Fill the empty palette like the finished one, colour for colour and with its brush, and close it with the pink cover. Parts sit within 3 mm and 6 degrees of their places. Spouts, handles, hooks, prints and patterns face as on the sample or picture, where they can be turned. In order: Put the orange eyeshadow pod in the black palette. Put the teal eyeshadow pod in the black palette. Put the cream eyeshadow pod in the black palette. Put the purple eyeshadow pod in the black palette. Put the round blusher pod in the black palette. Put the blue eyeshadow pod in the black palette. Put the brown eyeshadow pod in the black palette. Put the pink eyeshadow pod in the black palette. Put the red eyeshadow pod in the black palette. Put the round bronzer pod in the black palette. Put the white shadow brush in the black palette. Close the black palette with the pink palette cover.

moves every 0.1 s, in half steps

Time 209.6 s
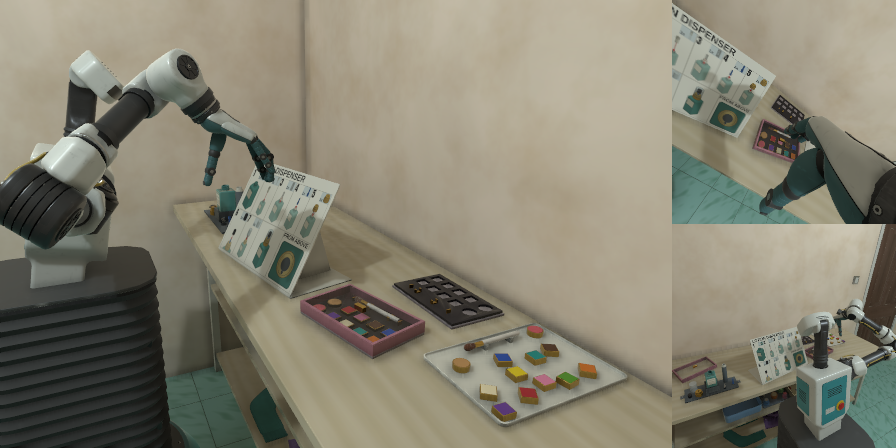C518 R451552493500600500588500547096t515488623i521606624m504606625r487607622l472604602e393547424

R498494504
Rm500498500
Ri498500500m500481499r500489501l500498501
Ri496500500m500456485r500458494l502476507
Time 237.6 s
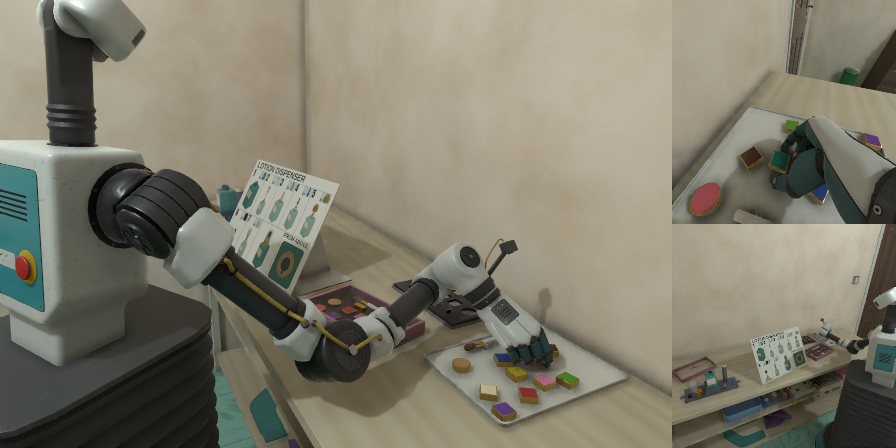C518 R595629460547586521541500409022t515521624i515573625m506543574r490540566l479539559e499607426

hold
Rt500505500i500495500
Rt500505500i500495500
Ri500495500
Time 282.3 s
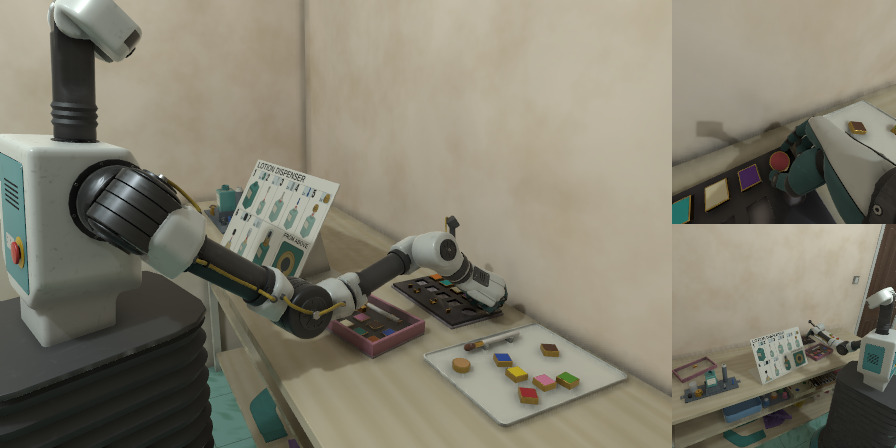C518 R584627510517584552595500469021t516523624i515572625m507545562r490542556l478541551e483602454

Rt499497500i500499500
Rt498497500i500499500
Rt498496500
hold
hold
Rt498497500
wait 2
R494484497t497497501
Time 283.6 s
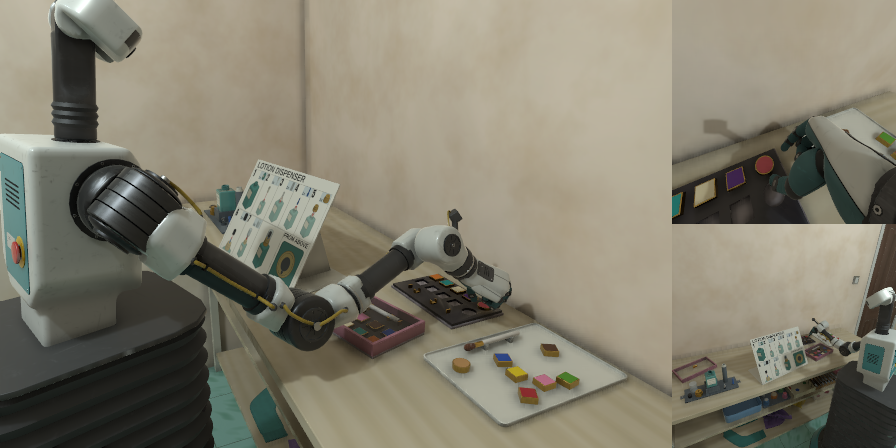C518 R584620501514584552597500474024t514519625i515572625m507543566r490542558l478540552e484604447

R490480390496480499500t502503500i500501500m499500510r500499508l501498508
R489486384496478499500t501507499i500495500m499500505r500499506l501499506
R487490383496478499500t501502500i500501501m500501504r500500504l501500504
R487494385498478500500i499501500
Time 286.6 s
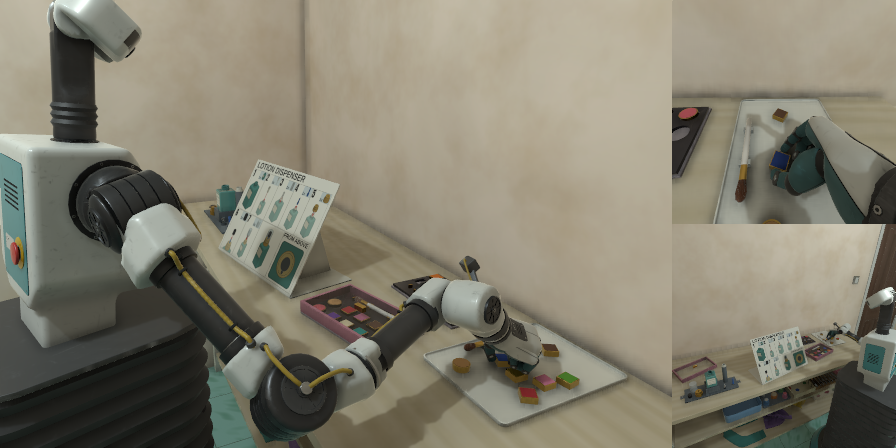C518 R579628457498587550600500503015t515526624i515569625m506543574r490541566l479539560e487602390

Rt500504500i500496500
Rt500504500i500496500
Rt500502499i500497499
Rt500508498i501492498m500500498r500500498l500500498
Rt501513496i502487496m500500497r500500497l500500497
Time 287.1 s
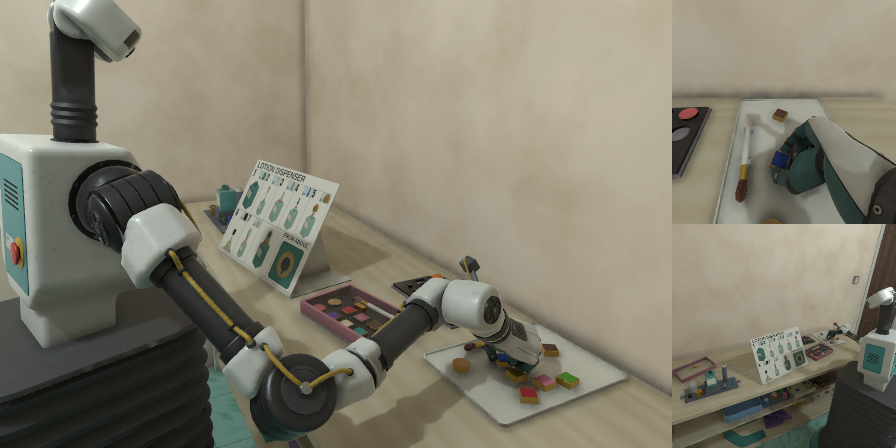C518 R579628457498586550600500503012t515528624i515567625m506543573r490541565l479539559e487602390

Rt501514496i502487497m500500497l501500497
Rt501514496i502487497m500500497r500500497l501500497
Rm500500497r500500497
Ri502486496m500500497l500500498
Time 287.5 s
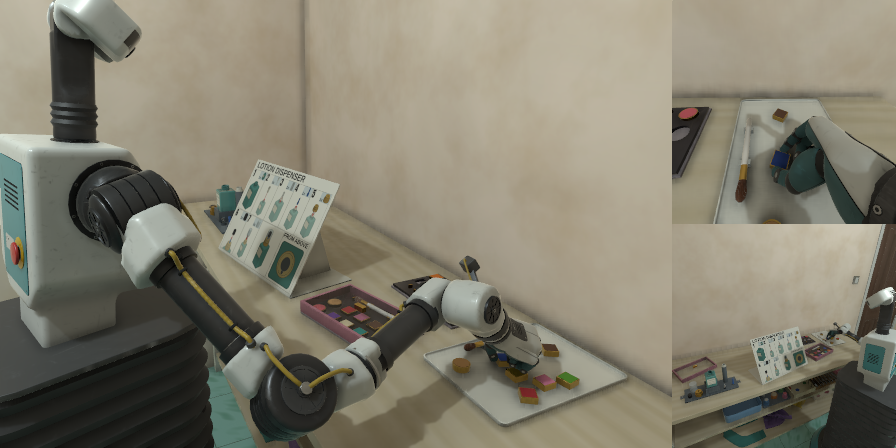C518 R579628457498586550600500503011t515529624i515567625m506543569r490540561l479539555e487602390

Rm500500497r500500497l500500498
hold
Rm500500497r500501497l500501498
R498490502
R498476502
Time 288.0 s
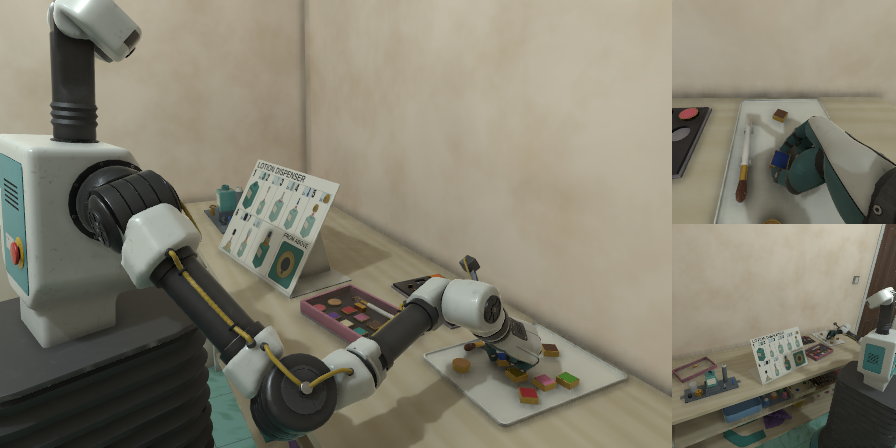C518 R579628458498586550600500503011t515529624i516567625m506543565r491541558l479540553e487602390

R494462513500498500500t502513496m500501498r499501498l500501498
R487454535498494500500
R480458562496490501500
R473470587494488503500
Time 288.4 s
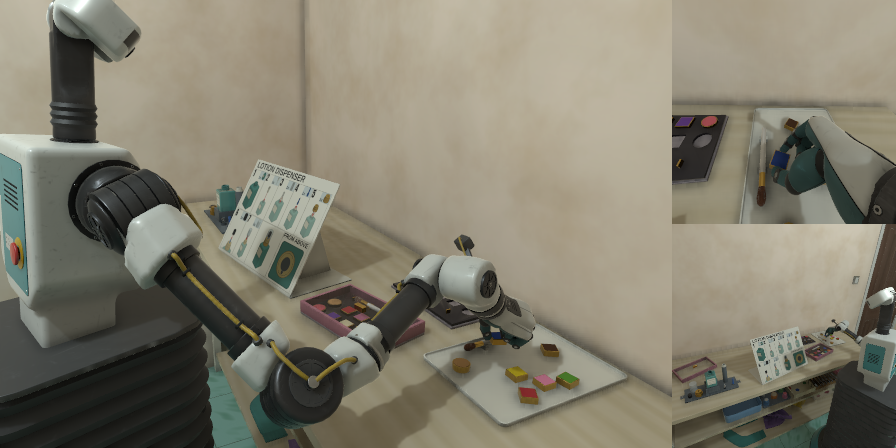C518 R578621464496587549600501507011t515529624i516567625m506544563r490542556l478541551e489602396

R468482603494486503500
R468488609494484503500
R468488607494482503500
R468490607494484503500
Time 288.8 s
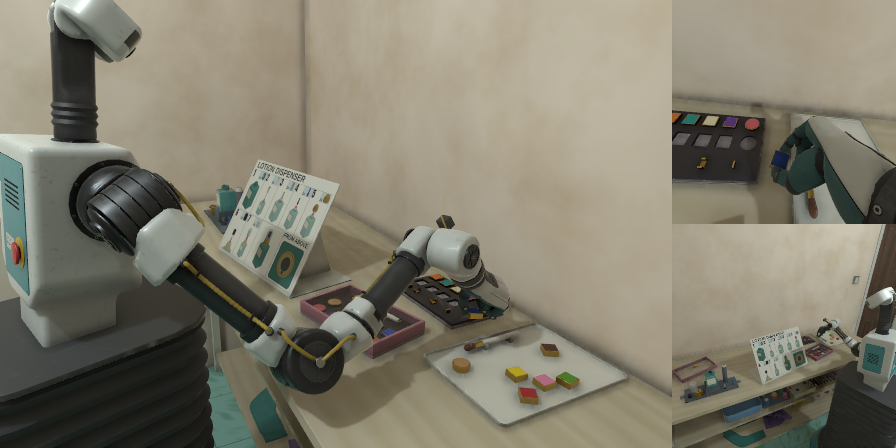C518 R571618488488589544598504519011t516529624i516567625m506544563r490542556l478541551e489607421

R468490605494484503500
R468492607494484503500
R468494607494484503500
R466498608494484503500
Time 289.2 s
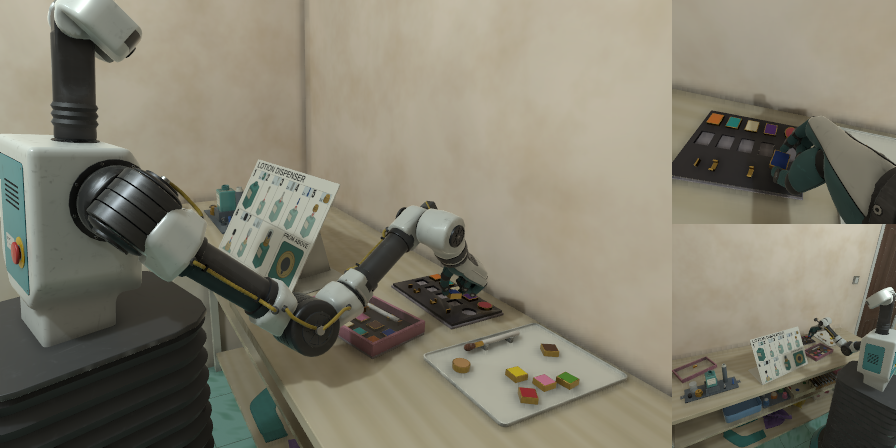C518 R564618509480591538595508529011t516529624i516567625m506544563r490542556l478541551e486604443

R466498607494484503500
R468498609494484503500
R468500605494486503500
R468502603496486503500
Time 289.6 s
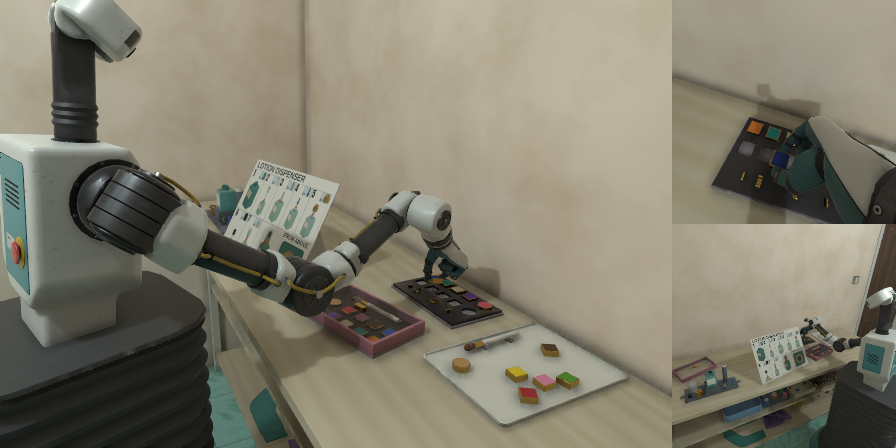C518 R558619531474592531591513539011t516529624i516567625m506544563r490542556l478541551e483595462

R472504589496486503500
R476506574496488501500
R483510554498492500500
R488516531
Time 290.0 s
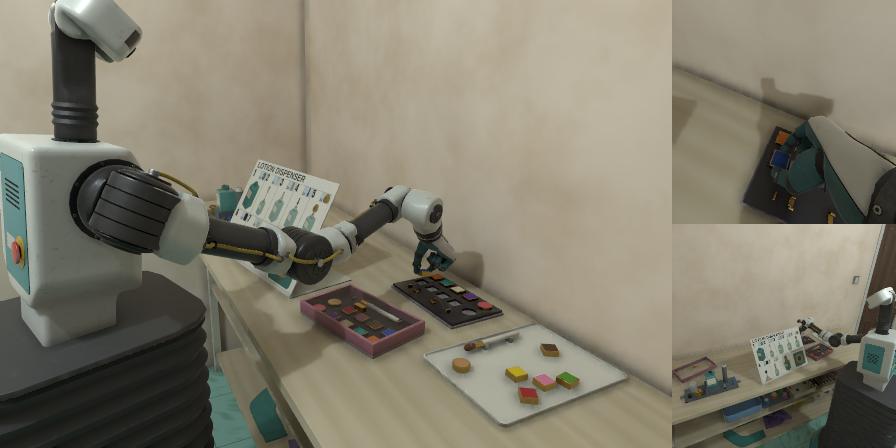C518 R554621544470592526588515545011t516529624i516567625m506544563r490542556l478541551e482584472

R492514513500500500500
hold
hold
hold
hold
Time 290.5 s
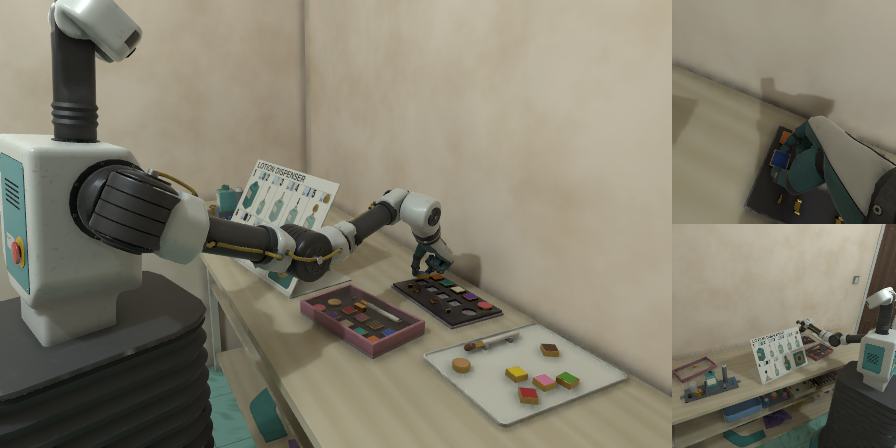C518 R554623545470592526588515545011t516529624i516567625m506544563r490542556l478541551e482583473

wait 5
R498500498499502496500
R499506496497502494500
R496508498497502496500
R496506499
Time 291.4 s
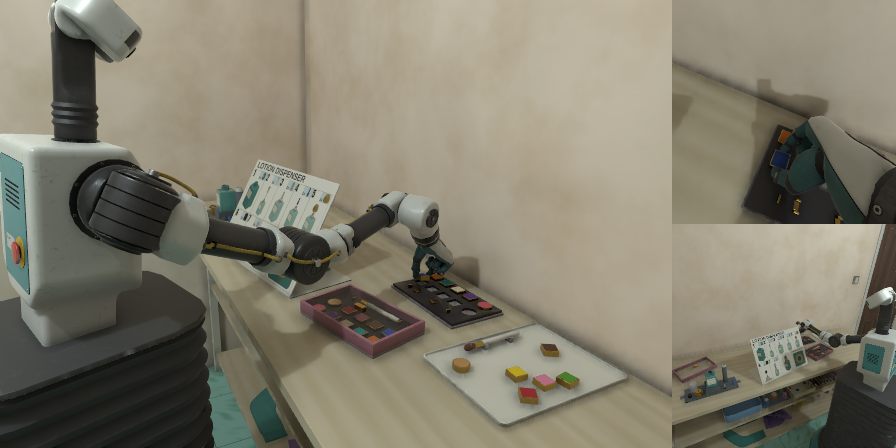C518 R554624545473593525589514544011t516529624i516567625m506544563r490542556l478541551e481584473

R496506499
R498504500
R500500502
R499498504
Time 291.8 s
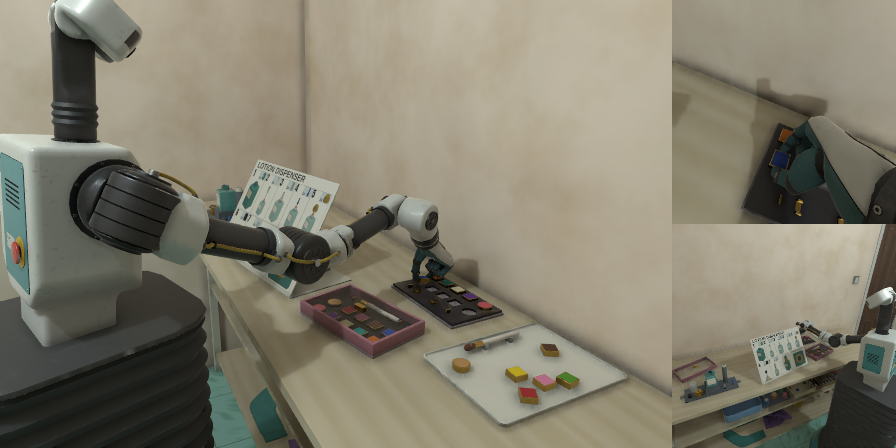C518 R554626545473593525589514544011t516529624i516567625m506544563r490542556l478541551e481584473

R499498504502500498500
R498498502506500497500
R496500498515500494500
R497500494521500493500t502510498i501490498r500501500l500501500
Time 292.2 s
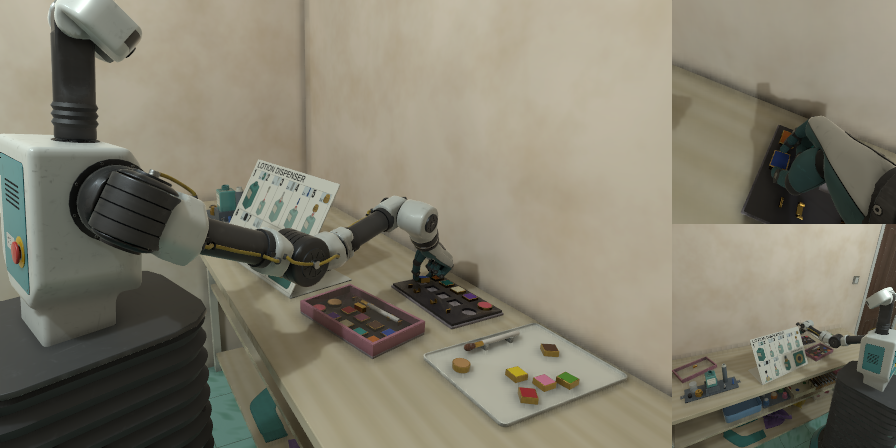C518 R554626546474593528589511544012t515529624i516566625m506544563r490542556l478541551e481587472

R495502491525500493500t500504499i500497499
R495502491523500493500t500499500i500501500r500499500l500499500
R495502493517500496500t499497500i500503500r500499500l500499500
R494500497t500498500
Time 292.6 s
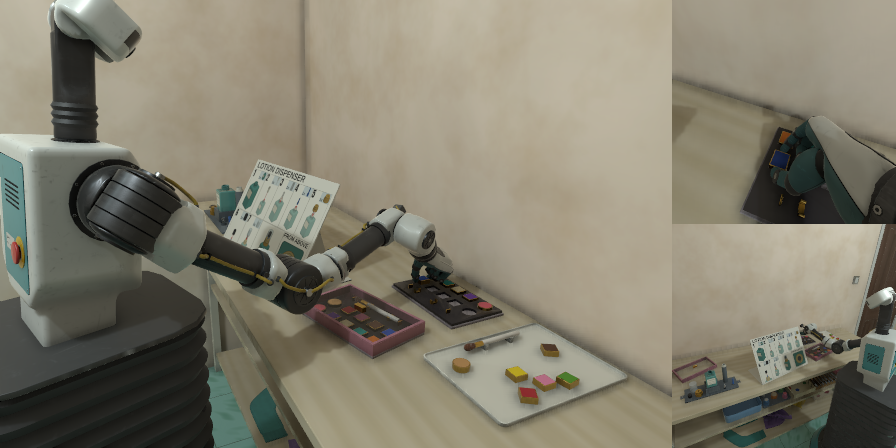C518 R554627545479588543589499545014t516527624i515569625m506544563r490541556l478541551e478597466

hold
hold
R496500499t499498500i500499500
hold
hold
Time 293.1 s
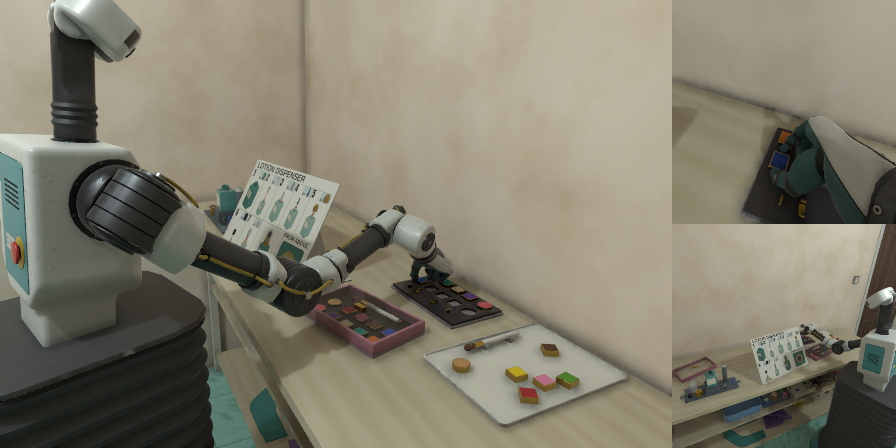C518 R554627545479587544589499545015t516527624i515569625m506544563r490541556l478541551e478597466

Rt498498500i500499500
hold
hold
hold
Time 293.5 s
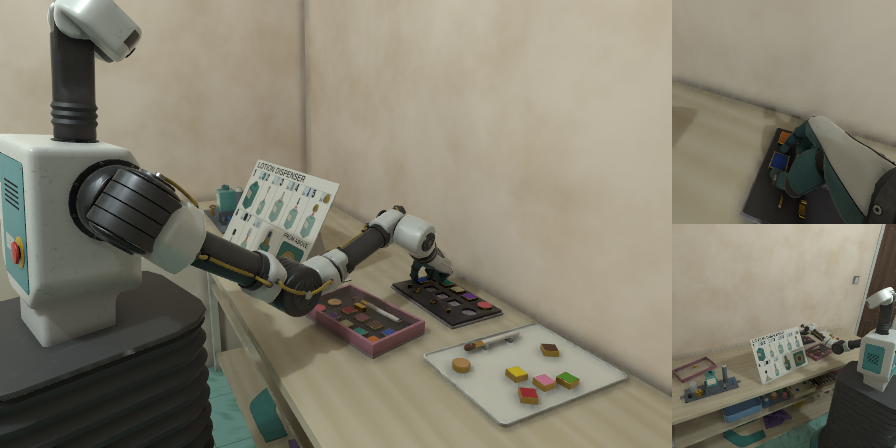C518 R554627545479587544589499545015t516526624i515568625m506544563r490541556l478541551e478597466

R498486498
R503474492t498496501i500502500
R515462476500506498500t499496501i500503500m500500502r500500501l501500501
R526462453500510500500t500497500i500503500m500499506r500500504l501498503
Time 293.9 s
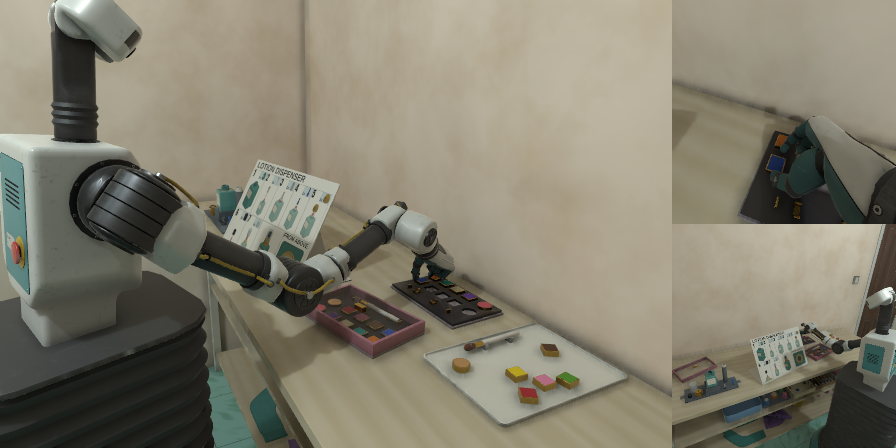C518 R556623543480587544590499544019t514523624i515570625m506544564r490541556l478541551e479597465

R542470429500516500500i500502500m500500506r500499504l501499505
R552480414502518500500t501499500i500502500m500500506r500499507
R557488405502518500500m500500505l500500502
R557488407502518500500m500500504r500500504l500500502
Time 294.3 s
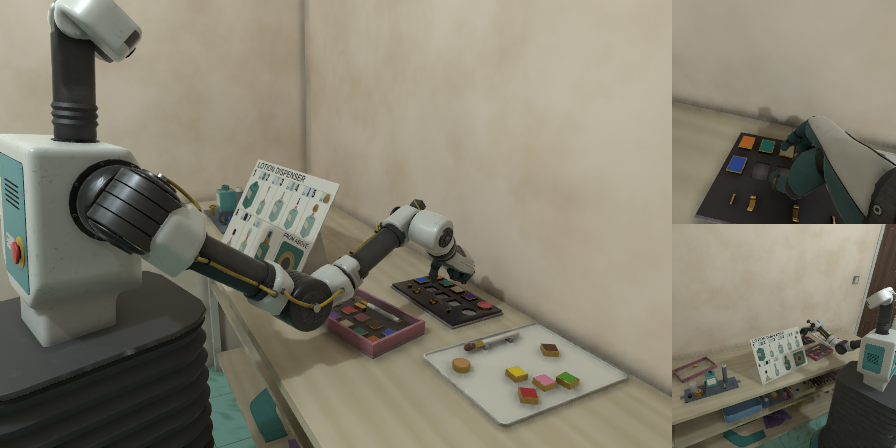C518 R564620529484587547594499535022t515521624i515572625m506544570r490540562l478539556e484600455

R557490407502520500500m500500503r500500502
R556490408502520500500r500500502
R557492407502520500500l501500502
R557492407502518500500
